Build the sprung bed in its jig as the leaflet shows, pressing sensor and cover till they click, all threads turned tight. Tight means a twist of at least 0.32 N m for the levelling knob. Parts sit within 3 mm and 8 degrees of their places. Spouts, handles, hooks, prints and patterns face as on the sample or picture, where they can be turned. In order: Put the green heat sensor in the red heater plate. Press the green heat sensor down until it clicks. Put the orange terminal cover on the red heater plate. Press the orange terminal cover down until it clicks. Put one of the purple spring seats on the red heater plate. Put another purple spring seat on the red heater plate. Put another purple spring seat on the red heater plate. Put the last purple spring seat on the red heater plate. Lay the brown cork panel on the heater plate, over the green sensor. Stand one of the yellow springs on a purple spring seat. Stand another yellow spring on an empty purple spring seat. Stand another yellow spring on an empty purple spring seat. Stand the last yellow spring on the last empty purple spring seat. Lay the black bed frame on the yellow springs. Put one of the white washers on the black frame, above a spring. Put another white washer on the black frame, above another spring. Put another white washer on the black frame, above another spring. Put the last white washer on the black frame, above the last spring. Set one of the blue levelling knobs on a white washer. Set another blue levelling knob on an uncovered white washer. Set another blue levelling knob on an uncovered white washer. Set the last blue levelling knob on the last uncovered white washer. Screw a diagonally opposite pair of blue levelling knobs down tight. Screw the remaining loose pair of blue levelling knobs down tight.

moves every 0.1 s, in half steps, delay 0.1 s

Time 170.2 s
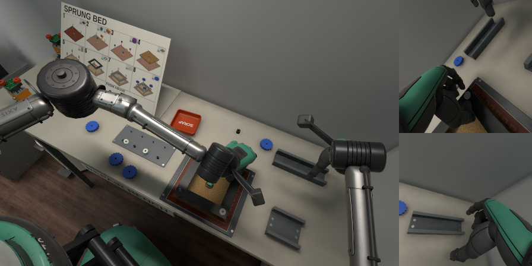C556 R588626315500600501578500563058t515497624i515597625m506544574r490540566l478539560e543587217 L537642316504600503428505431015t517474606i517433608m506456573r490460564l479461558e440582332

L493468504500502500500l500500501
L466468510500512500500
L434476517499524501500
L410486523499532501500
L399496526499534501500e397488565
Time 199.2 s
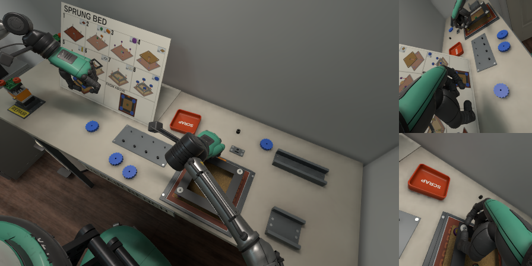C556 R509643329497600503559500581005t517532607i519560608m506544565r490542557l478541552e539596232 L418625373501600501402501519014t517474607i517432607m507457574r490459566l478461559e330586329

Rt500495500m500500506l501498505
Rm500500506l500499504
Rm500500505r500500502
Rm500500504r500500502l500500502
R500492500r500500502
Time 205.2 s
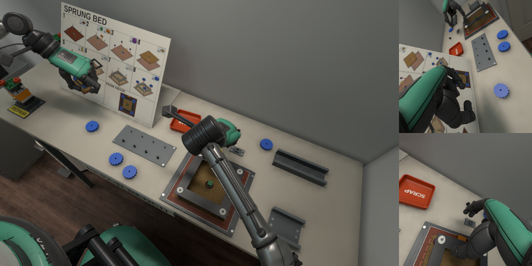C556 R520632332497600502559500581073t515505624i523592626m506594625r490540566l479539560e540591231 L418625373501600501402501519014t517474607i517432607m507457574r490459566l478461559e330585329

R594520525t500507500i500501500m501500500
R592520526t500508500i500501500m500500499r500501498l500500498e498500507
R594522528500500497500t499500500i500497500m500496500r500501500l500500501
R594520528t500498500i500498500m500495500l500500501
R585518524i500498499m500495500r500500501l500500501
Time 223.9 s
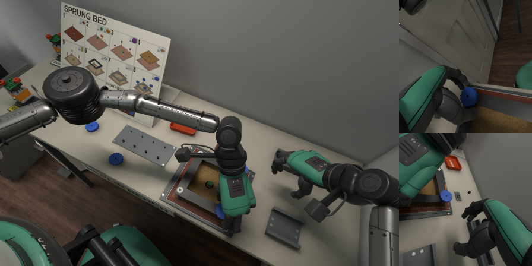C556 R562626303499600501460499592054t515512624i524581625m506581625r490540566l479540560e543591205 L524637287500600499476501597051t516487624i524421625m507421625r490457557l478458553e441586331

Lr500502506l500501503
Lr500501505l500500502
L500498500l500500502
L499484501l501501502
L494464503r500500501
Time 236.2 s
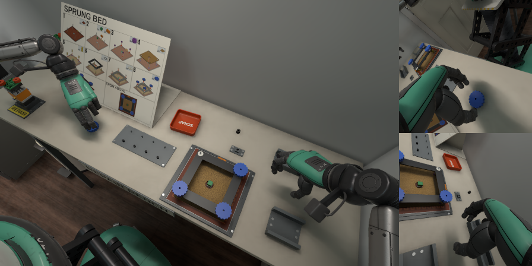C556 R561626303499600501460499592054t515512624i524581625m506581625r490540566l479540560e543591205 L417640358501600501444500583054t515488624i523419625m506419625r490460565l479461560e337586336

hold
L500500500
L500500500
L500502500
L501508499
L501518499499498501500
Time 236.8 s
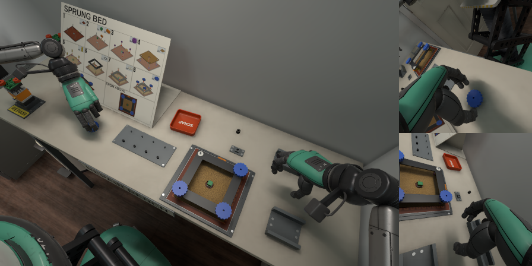C556 R561626303499600501460499592054t515512624i524581625m506581625r490540566l479540560e543591205 L417642358501600501444499583054t515488624i523419625m506419625r490460565l479461560e337586337

L499524499
L499526499
L500522500
L500514500
hold
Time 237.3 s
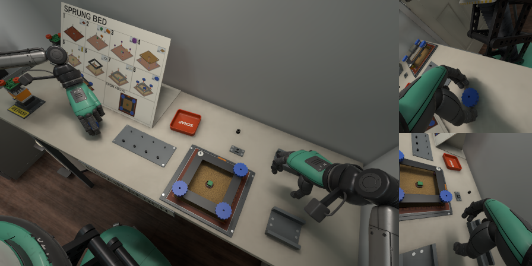C556 R561626303499600501460499592054t515512624i524581625m506581625r490540566l479540560e543591205 L418647357500600501444500583054t515488624i523419625m506419625r490460565l479461560e337587337

hold
Lt500498500i500501500m500501500
Lt500495500i500505500m500505500
Lt500495500
Lt500496500i500505500m500505500
Lt500496500i500505500m500505500
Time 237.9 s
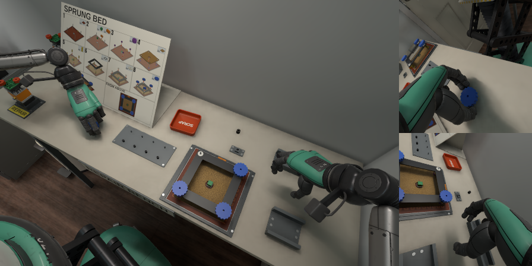C556 R561626303499600501460499592054t515512624i524581625m506581625r490540566l479540560e543591205 L417648357500600501444500583045t515483624i523423625m506423625r490460565l479461560e337587337

Li500505500m500505500
Lt500497500i500505500m500505500
Lt500497500i500501500m500505500
Lt500501500m500505500
Lt500496500i500503500m500501500
Lt500490499i500506499m500503499r500500498l500500498
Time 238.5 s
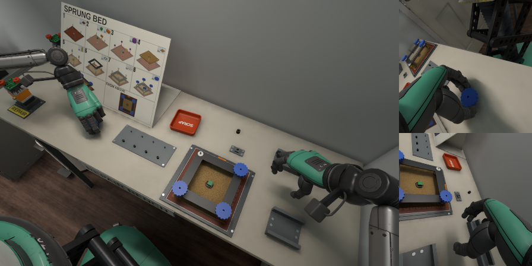C556 R561626303499600501460499592054t515512624i524581625m506581625r490540566l479540560e543591205 L417648357500600501443500583038t515482624i523428626m506430626r490460565l479461560e337587337

Lr500500497l501500497
hold
Lt501490498m500504498r500500497l501499497
Li499505499r500500497
Ll500500498
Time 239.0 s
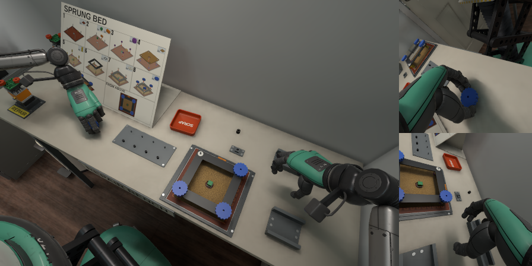C556 R561626303499600501460499592054t515512624i524581625m506581625r490540566l479540560e543591205 L417648357500600501443499583036t515480624i524429626m506430625r491460562l479460556e337587337

Lt501490498r499500497l500500498
Li499506499l500500498
L500488500t501489498r500499497l500499498
L500470500r500499498l500499498
L511448498t502489498m500505499
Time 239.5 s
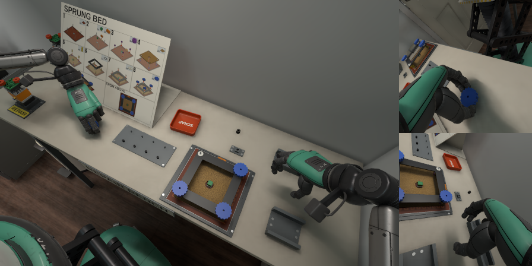C556 R561626303499600501460499592054t515512624i524581625m506581625r490540566l479540560e543591205 L417647358500600501444500583035t515480624i524429626m507430625r490459558l479460553e337587337

L527430491t502488498r500499499l500499499
L554436482
L580460475t501488498i499507498r500499499e545492537
L597482473t501487497r499499499e563492545
L602492471m499506498e572494545
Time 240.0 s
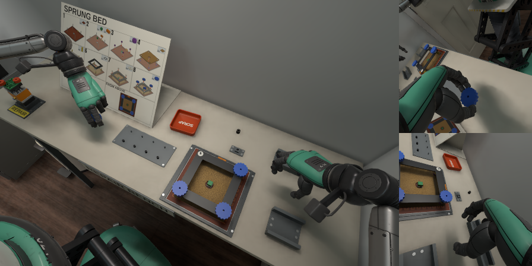C556 R561626303500600501460499592054t515512624i524581625m506581625r490540566l479540560e543591205 L428634354500600501444500583035t516480624i524429626m507430625r490458556l478458551e343586341

L602500469e576496541
L602500469500500500500r500499500
L602500469
L602502469
L603500470e591496522
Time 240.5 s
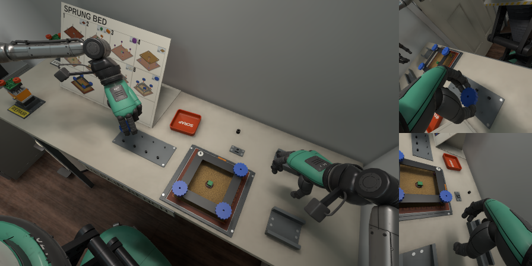C556 R561626303499600501460499592054t515512624i524581625m506581625r490540566l479540560e543591205 L455633346499600500444499583035t516479624i524429625m506430625r490457556l478458551e364584352

L603500470e597494516
L602500471e596496509
L600500470499500499500e596498501
L602500469e598498494
L602500469e600500487
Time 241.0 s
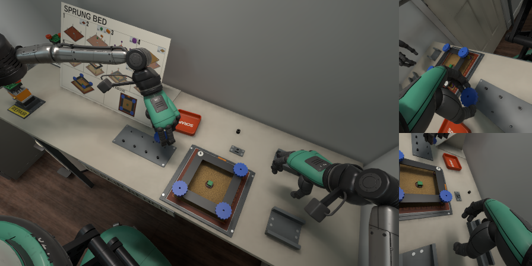C556 R562626303499600501460499592054t515512624i524581625m506581625r490540566l479540560e543591205 L482632338499600500444500583035t516479624i524429625m506430625r490457556l478458551e389583355

L597504473t500487498e597502481
L592502475
L572506480
L549508485
L524508494
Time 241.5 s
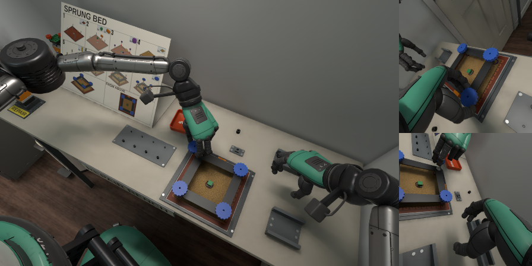C556 R562626303499600501460499592054t515512624i524581625m506581625r490540566l479540560e543591205 L507633330499600499444500583035t515480624i524429625m506430625r490457556l478458551e414584350

hold
hold
hold
L500500500
L500502497
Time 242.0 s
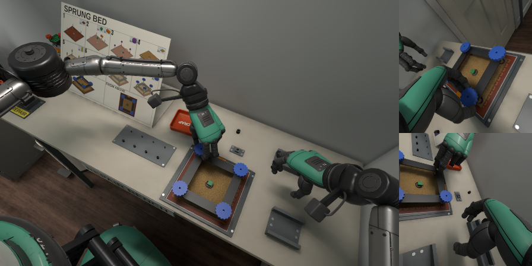C556 R561626303499600501460499592054t515512624i524581625m506581625r490540566l479540560e543591205 L510634329499600499444500583035t515480624i524429625m506430625r490457556l478458551e417585349

L499504496503500497500
L497506497
L497508500
L499510501
L500510500
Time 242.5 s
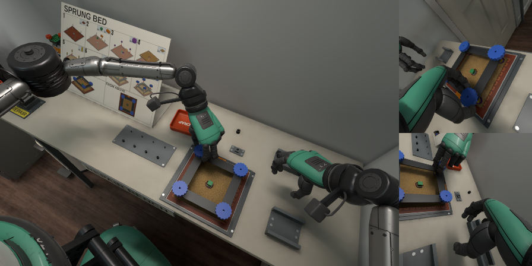C556 R561626303499600501460499592054t515512624i524581625m506581625r490540566l479540560e543591205 L510635329501600501444500583035t515480624i524429625m506430625r490457556l478458551e416585349

hold
L500502500
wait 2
Lt500491498i499505499m501503499
Lt500498500i500501500m500501500
Lt500501500i500499500m500499500
Lt500501500i500499500m499499500
Lt500502500i500498500m500498500
Lt500502500i500497500m500497500
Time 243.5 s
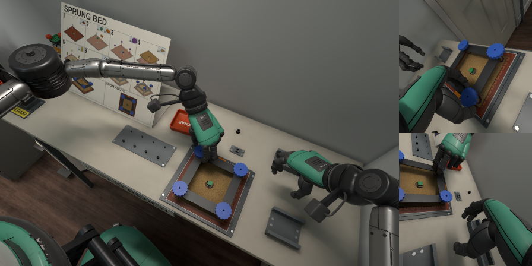C556 R561626303499600501460499592054t515512624i524581625m506581625r490540566l479540560e543591205 L510637329501600501444500583038t515481624i524428625m506429625r490457556l478458551e416586349

Lt500506500i500493500m500492500r500501502l500501501
Li500493500m500492500r500500504l501502505
Lr500501505l500501503
Li500497500r500503505l501502503
Lm501499500r500503504l501502503
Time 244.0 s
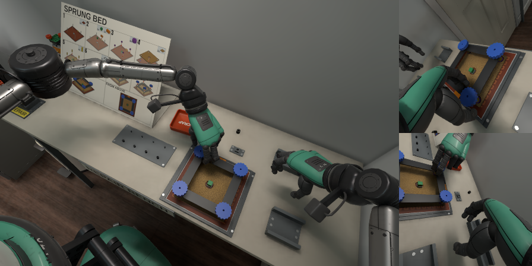C556 R561626303499600501460499592054t515512624i524581625m506581625r490540566l479540560e543591205 L510637329501600501444500583052t515487624i524420625m506420625r490458560l478460555e416586349

Lr500502503
R499500499500498500500 L500496500r500500502
R493500498500492500500 L500486500500496500500r500500502l500500501
R486500494500486500500 L500478500500490500500l500500501
R478500491500476500500 L500482500500480500500r500499501
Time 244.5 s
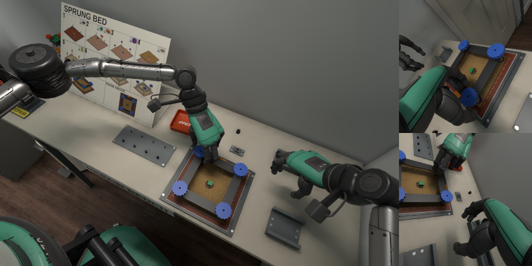C556 R561626303499600501458499591054t515512624i524581625m506581625r490540566l479540560e543591205 L510636329501600501443500582054t515488624i524419625m507419625r490460565l479462558e416586349

R474502489500468500500 L499490499500470500500r500499501l500499501e478478509
R469504488500464500500 L499496499500464500500
R468504486500464500500 L499496501500462500500
R468502486500464500500 L500496500500462500500
R468502486499462501500 L500498500500462500500
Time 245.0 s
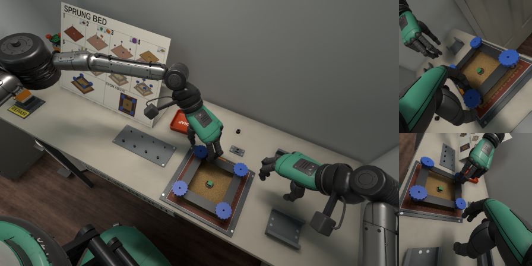C556 R554627300500600501434499575054t515512624i524581625m506581625r490540566l479540560e543592206 L510633329500600501423500564054t515488624i524419625m507419625r490459566l478461559e410581351

R467502487499462501500 L499498499500464500500
R468502489500462500500 L497498500500464500500e484468501
R469502488500462500500 L500498500500462500500
R468502486500464500500 L500498500500462500500
R468502486500464500500 L500500500500462500500
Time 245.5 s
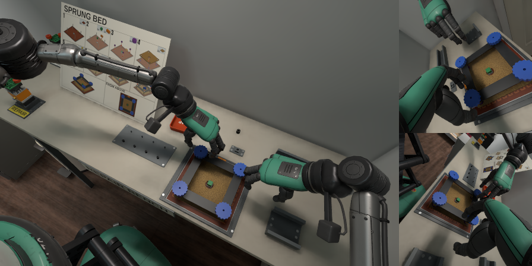C556 R546627296500600501412499548054t515512624i524581625m506581625r490540566l479540560e543594210 L510633329500600500406500534054t515488624i524419625m507419625r490459566l478461559e406574352

R467502487500462500500e501496516 L499500501500462500500
R468502489499462501500 L500500500500462500500
R469504488497464500500 L500500500500462500500e506466489
R468504486499464499500 L499500499500462500500
R468504486500462500500 L499500499500462500500
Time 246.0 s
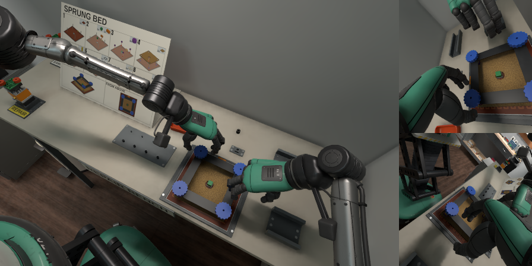C556 R537628293500600500401500516054t515512624i524581625m506581625r490540566l479540560e543594213 L510633329500600500400500500054t515488624i524419625m507419625r490459566l478461559e406566350

R468504486500462500500 L499500499500462500500
R467506487500464500500 L500500500500462500500e517478487
R467510487500464500500 L500502500501462499500
R469514488499464501500 L500504500503462500500
R471522486499464501500 L500508497500464500500
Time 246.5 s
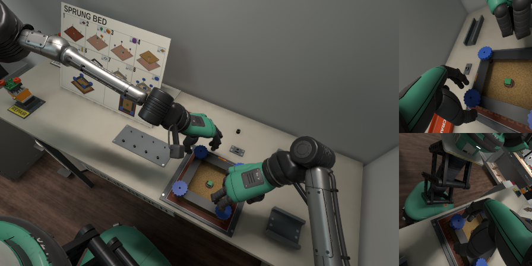C556 R528630289500600501402500482054t515512624i524581625m506581625r490540566l479540560e542595216 L510633329501600500406501466054t515488624i524419625m507419625r490459566l478461559e409560347

R474528489500470500500 L500510500500468500500
R483532494500480500500 L500514500500478500500
R492528497500490500500 L500514500500488500500
R496516498500496500500 L499508499500494500500
hold
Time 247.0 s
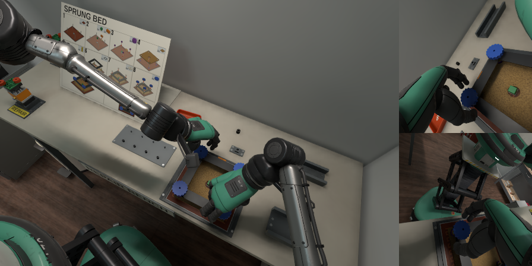C556 R523637287500600500408500460054t515512624i524581625m506581625r490540566l479540560e542598218 L510636329501600500417501445054t515488624i524419625m507419625r490459566l478461559e413560345

R500500500
hold
Rt500504500i500496500m500496500 L500500500t500496500i500504500m500504500
Rt500505500i500495500m500495500 L500502500t500495500i500505500m500505500
R499498499t500505500i500495500m500495500 Lt500495500i500505500m500505500
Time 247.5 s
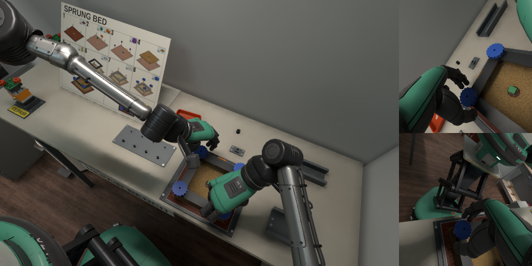C556 R523638287500600500409500459050t515514624i524579625m506579625r490540566l479540560e542599218 L509637329501600500417501444050t515486624i524421625m507421625r490459566l478461559e414560345

Rt500504500i500495500m500495500 L499502501t500496500i500505500m500505500
R500498500500504500500t500504500i500495500m500495500 L499500501500504500500t500496500i500505500m500505500
R500498500500514500500t500504500i500495500m500495500e503492489 L500500500500514500500t500496500i500505500m500505500e493496501
R500500500500530500500t500504500i500498500m500495500 L500500500500530500500t500496500i500505500m500505500
R500500500500556500500t500500499m500499500 L499500499499556501500t500501500i500505500m500499500
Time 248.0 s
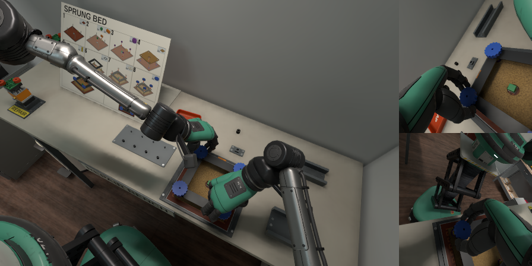C556 R523638287500600500406500466038t515519624i524572626m506572625r490540566l479540560e542598217 L510637329501600500413501450038t515481624i524428625m507428625r490459566l478461559e413560345

R500500500500574500500t501505499i499496499m500498499l500500499 L499500499499574501500t500496499i500501499m500501499
R501500499500578500500t501511498i499494499m500495498r500500497l500500497 L499500499500578500500t500491499i499504499m500505499r500500498l501500498
R501498499500574500500t501514498i499492499m500493498 L499500499499574499500t501486497i499507498m500508498r500500497
R500498500501574499500r500500497 L500498500499574499500l501499497
R500498500501576499500t502513498i499491498m500492498r500500497l501500498e491480429 L500500500499576499500t500487498i499509499m500509498r500500497e498578515
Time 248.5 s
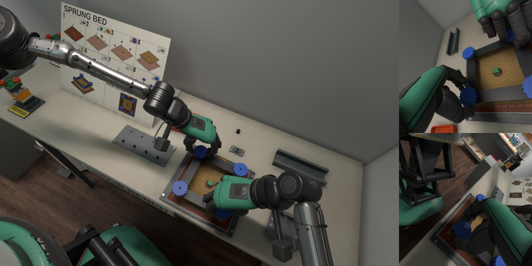C556 R523638287500600500404500529035t514521624i524572626m506571625r490540563l479540557e542597202 L509637329500600500401500511035t516479624i524428625m506428625r490459564l479461557e406567350

R500500500500578500500l501501498 L500500500500580500500i499508499r500500497l501500498
R500500500501580501500i499492498m500493498r500500497l500501498 L499500501500582500500r500500497l500500498
R500500497503584500500t502514497r500500497l500500498 L500500500500584500500t500486497r500500497l500500498
R500498497501584499500 L500500500500586500500
R500500497500584500500r500501498l500501498 L499500501500586500500r500499497l500499498e569520469
